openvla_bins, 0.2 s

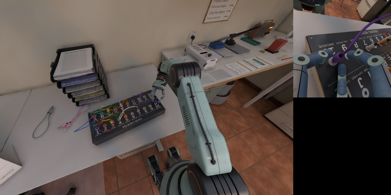R 59 20 710, -26 96 -8, -96 -24 16, 30, tips 0 -29 146, 17 9 147, -18 10 147. Base. Camera 1393, 0 -62 -79

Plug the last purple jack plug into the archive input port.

128 127 127 149 134 124 46 128 131 127 128 128 128 128 128 128 128 128 128
